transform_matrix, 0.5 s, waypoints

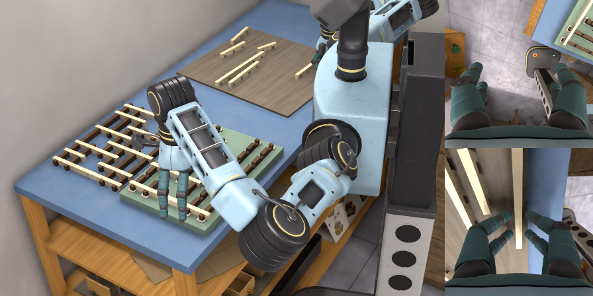R 152 -602 831, 0 1 -100, -87 49 0, 19, tips 19 -18 131, 19 18 131, -19 18 131, -19 -18 131. L 341 328 1086, 0 0 -100, 0 -100 0, 112, tips 19 65 131, 19 -65 131, -19 -65 131, -19 65 131. Base. Camera -12 1232 1911, 23 -77 -60, -97 -24 -6
right matrix: -0.492 -0.871 0.005 0.152 -0.871 0.492 0.006 -0.602 -0.008 -0.001 -1.000 0.831; gripper: 0.019; thumb: 0.019 -0.018 0.131; index: 0.019 0.018 0.131; middle: -0.019 0.018 0.131; ring: -0.019 -0.018 0.131
left matrix: 1.000 0.000 -0.002 0.341 0.000 -1.000 0.001 0.328 -0.002 -0.001 -1.000 1.086; gripper: 0.112; thumb: 0.019 0.065 0.131; index: 0.019 -0.065 0.131; middle: -0.019 -0.065 0.131; ring: -0.019 0.065 0.131
base: 0.000 0.000 0.000

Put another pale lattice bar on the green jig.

right matrix: -0.490 -0.872 0.005 0.152 -0.872 0.490 0.002 -0.602 -0.005 -0.003 -1.000 0.824; gripper: 0.013; thumb: 0.019 -0.012 0.131; index: 0.019 0.013 0.131; middle: -0.019 0.013 0.131; ring: -0.019 -0.012 0.131
left matrix: 1.000 0.000 -0.002 0.341 0.000 -1.000 0.000 0.329 -0.002 0.000 -1.000 1.086
